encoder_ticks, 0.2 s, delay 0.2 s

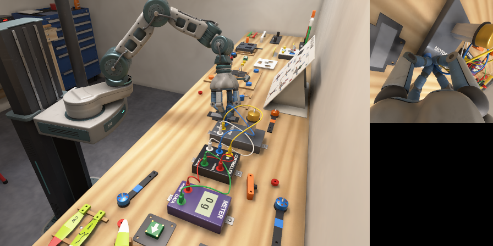R joints -56 38 34 88 40 47 92, 619 110 77, 18 -41 -89, -33 -88 34, 1, tips 0 -10 153, 14 0 156, 0 10 154, -5 0 150. Torso joints 577. Base. Camera 677 -719 570, -22 81 -55, 96 26 1
1415,2484,2438,3053,2508,2578,3099,1,0,-10,153,14,0,156,0,10,154,-5,0,150,577,0,0,2048

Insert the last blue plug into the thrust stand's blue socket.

1435,2482,2449,3036,2478,2609,3094,0,0,9,140,-22,0,128,0,-23,128,20,0,130,577,0,0,2048
